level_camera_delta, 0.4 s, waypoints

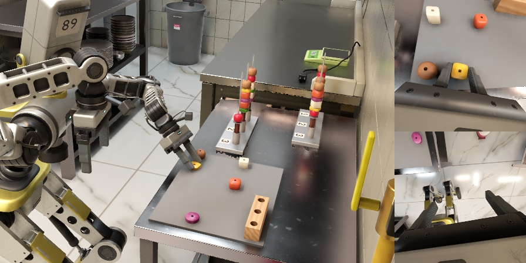R -203 536 902, 0 100 0, -14 0 -99, 110. L 26 785 1289, 62 71 -34, -48 0 -88, 38. Base. Camera 812, 2 46 89, 100 -5 0

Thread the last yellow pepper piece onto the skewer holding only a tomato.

R500500500 L500498500500500500495 B500500500
